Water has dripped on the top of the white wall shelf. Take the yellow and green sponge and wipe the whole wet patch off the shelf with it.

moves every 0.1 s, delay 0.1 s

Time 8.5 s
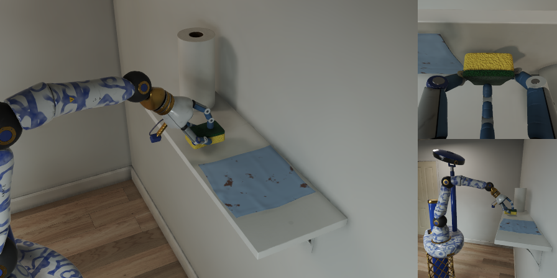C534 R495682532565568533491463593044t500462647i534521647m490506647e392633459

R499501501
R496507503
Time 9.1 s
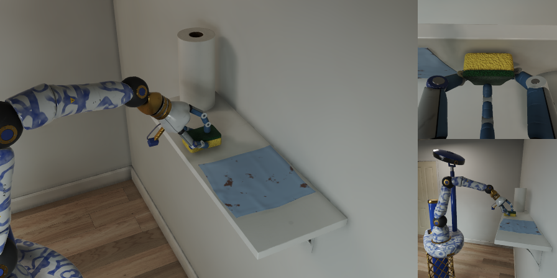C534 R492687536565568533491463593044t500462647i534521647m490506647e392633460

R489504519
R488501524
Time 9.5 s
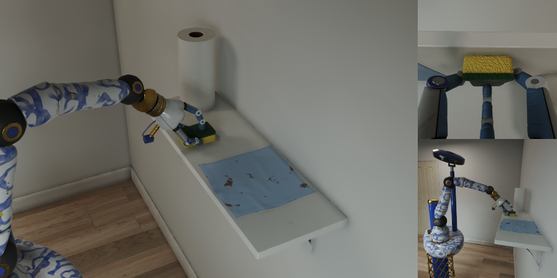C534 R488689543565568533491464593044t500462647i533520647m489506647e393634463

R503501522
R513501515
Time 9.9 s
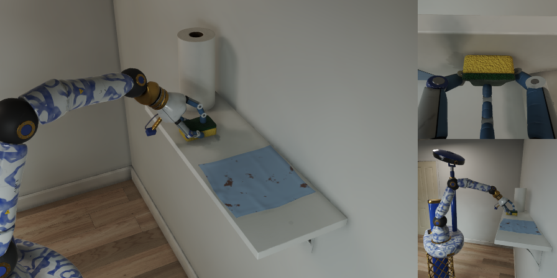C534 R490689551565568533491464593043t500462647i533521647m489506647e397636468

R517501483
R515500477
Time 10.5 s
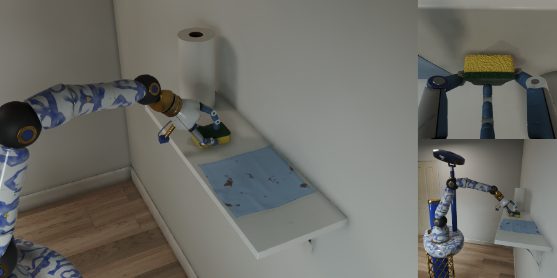C534 R500688540565568533491463593044t500463647i533521647m490506647e400636465

R514477481
R513480483
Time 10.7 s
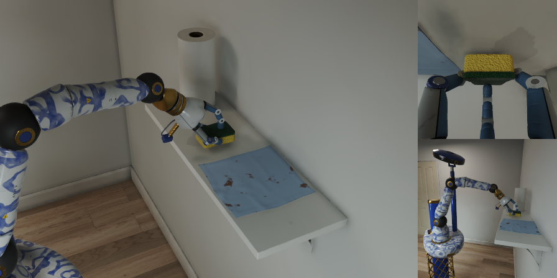C534 R502683536565568533491463593044t500463647i533521647m490506647e400636463

R511487486
R506493492
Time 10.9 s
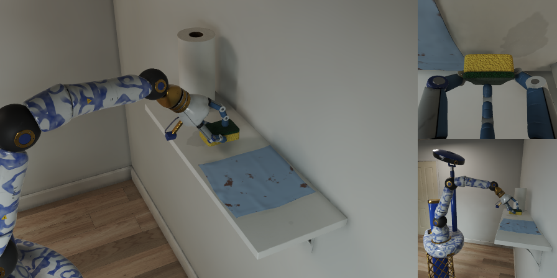C534 R505679532565568533491463593044t500463647i533521647m490506647e400636461

R502498497
hold
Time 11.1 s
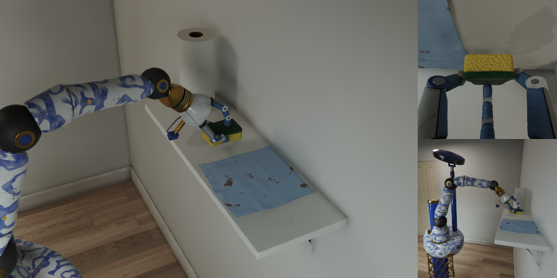C534 R506679531565568533491463593044t500463647i533521647m490506647e401636461

hold
R507500491500501500500
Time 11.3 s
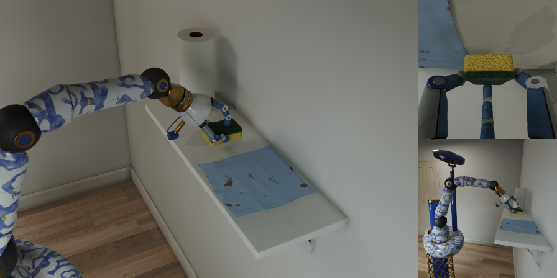C534 R506679531565568533491463593044t500463647i533521647m490506647e401636461

R515500480
R524500468
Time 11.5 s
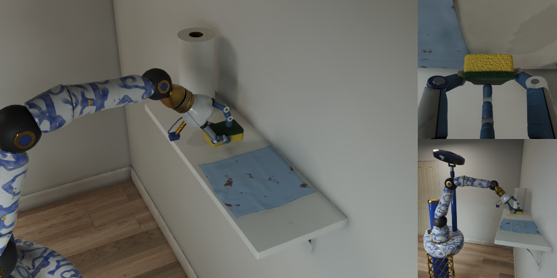C534 R508679529565568533492464593044t500463647i533521647m490506647e401636460

R530499460
R533499456
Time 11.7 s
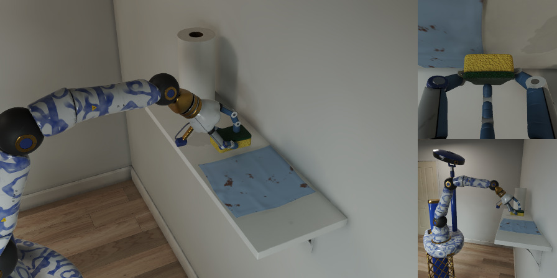C534 R513679521565568533492463593044t500463647i533521647m490506647e403636459

R534500456
R534501455e518507490
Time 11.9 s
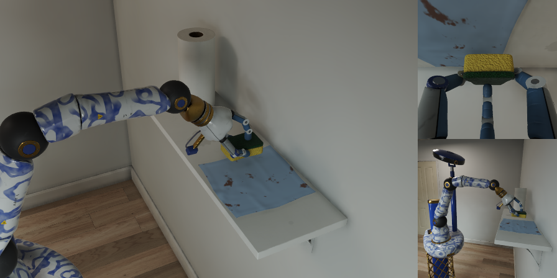C534 R520678512565568533492463593044t500463647i533521647m490506647e406637456

R534500455
R533500455500501500500
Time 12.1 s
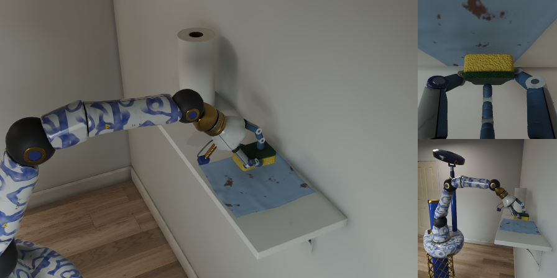C534 R528679502565568533492464593043t500462647i533521647m490506647e410639453

R533501455
R534501456
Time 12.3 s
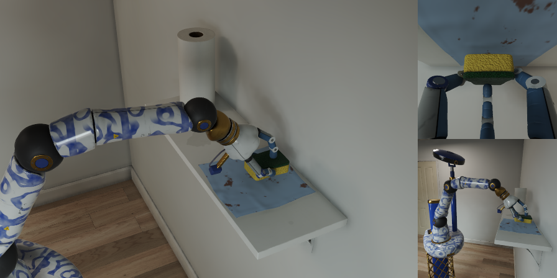C534 R535679493565569532493464593043t500462647i533521647m490506647e415641451

R534501456
R534502455500501499500
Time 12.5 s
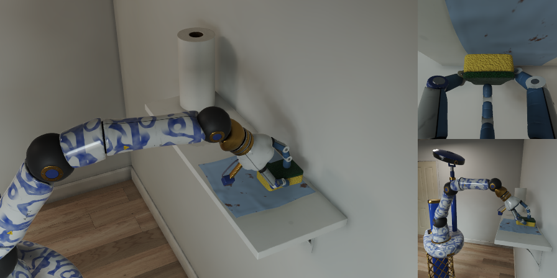C534 R542679483565569532493464593043t500462647i533521647m490506647e421644447

R533504457
R527510464
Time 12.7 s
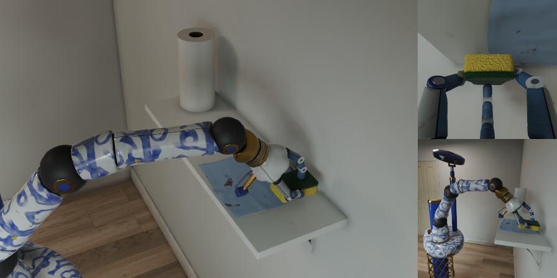C534 R549679474565569532493464593043t500462647i533521647m490506647e427649444

R520517473
R512518484
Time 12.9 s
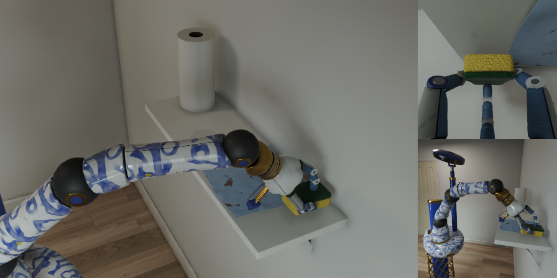C534 R554682467565569532493464593043t500462647i533521647m490506647e433655441

R506516492
R502510497
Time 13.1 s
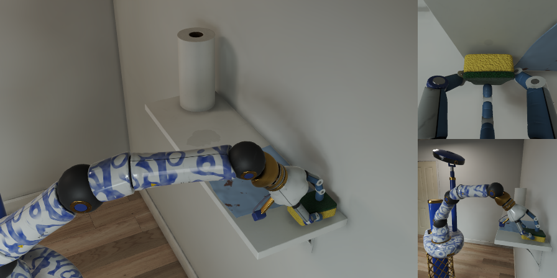C534 R557686464566568532493464593043t500462647i533521647m490506647e435657439

hold
hold
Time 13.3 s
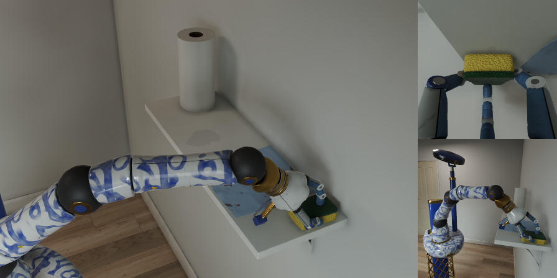C534 R557688463566568532493464593043t500462647i533521647m490506647e435658439

hold
Rt500491499i512505499m490505499
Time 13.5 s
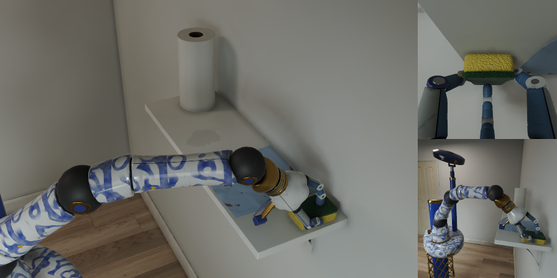C534 R557688463566568532493464593043t500462647i533521647m490506647e435657439

Rt500481500i515507500m491505499
Rt500484499m490505499
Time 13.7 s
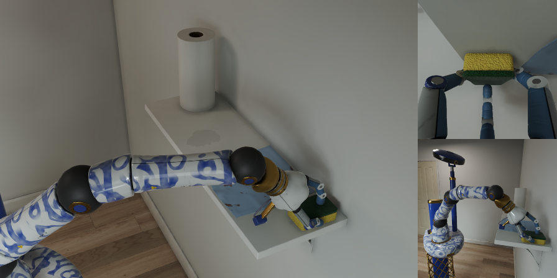C534 R557688463566568532493464593053t500457647i539523647m486508646e435657439

Ri507504500m488507501
Rm487508501
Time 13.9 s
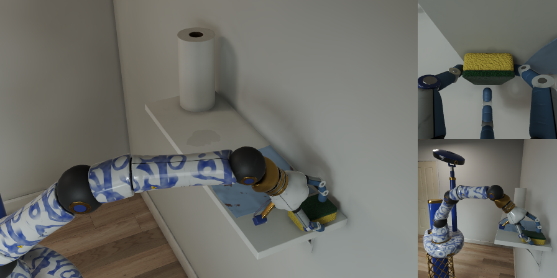C534 R557688463566568532493464593071t500446647i547527647m480511646e435657439

Rt500499500m486508500
Rm490506500
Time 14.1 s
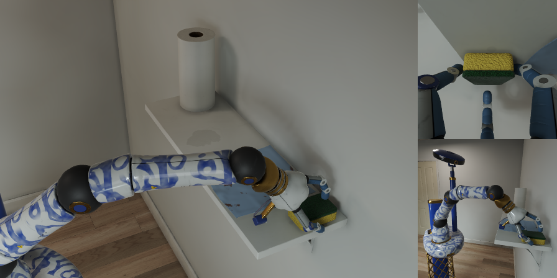C534 R557688463566568532493464593080t500444646i548528647m472516647e435657439

hold
hold
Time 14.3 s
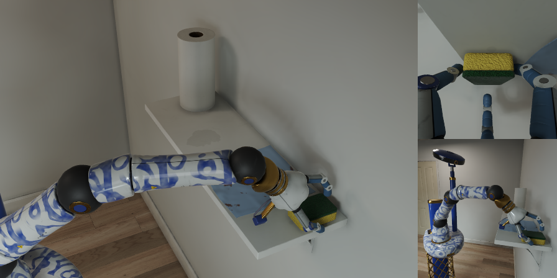C534 R557688463566568532493464593085t500444646i548528647m466520647e435657439

hold
R496490498
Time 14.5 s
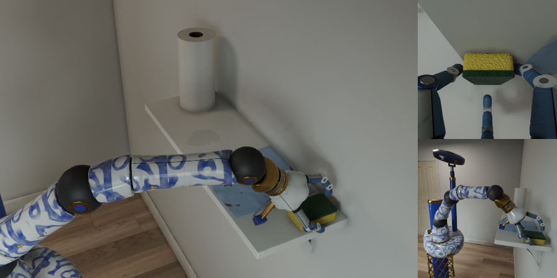C534 R557688463566568532493464593086t500444646i548528647m465520647e435657439

R492480496
R486472493
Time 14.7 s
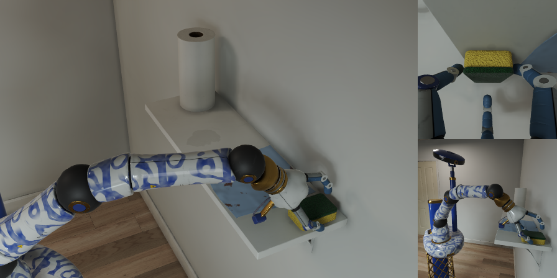C534 R556685463566568532493464593086t500444646i548528647m465521647e435657439

R481471491
R474470487
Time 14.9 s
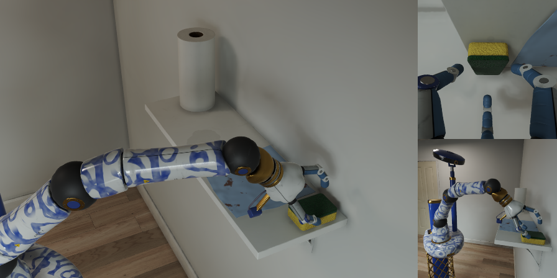C534 R553679461566568532493464593086t500444646i548528647m465521647e433655438

R470472485
R473478487
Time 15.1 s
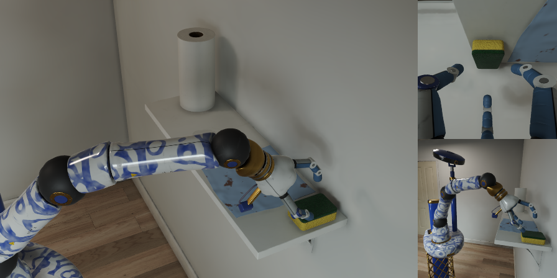C534 R547673458566568531493464593086t500444646i548528647m465521647e428650437

R481486491
R491493495
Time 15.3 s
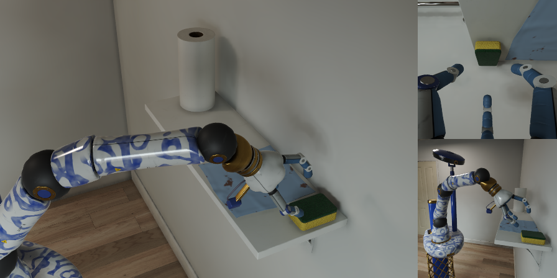C534 R541669456566568531493464593086t500444646i548528647m465521647e422646436

hold
hold
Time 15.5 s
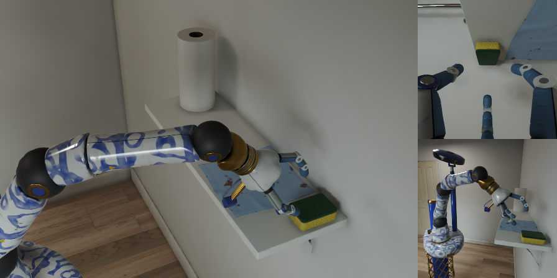C534 R540668455566568532493464593086t500444646i548528647m465521647e420645436

R500500500
hold
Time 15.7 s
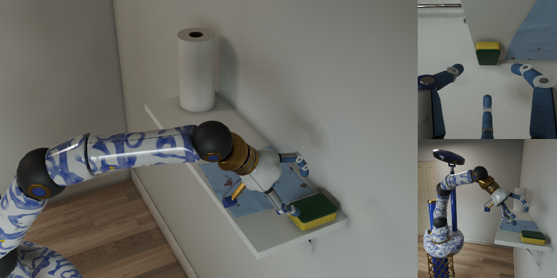C534 R540668455566568532493464593086t500444646i548528647m465521647e420645436

hold
hold
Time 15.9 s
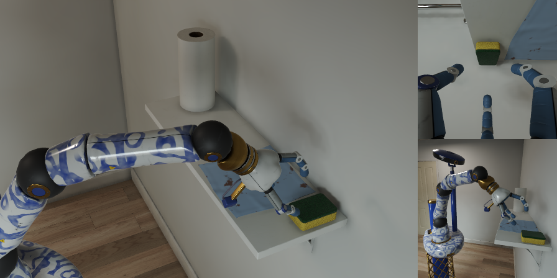C534 R540668455566568532493464593086t500444646i548528647m465521647e420645436

hold
hold
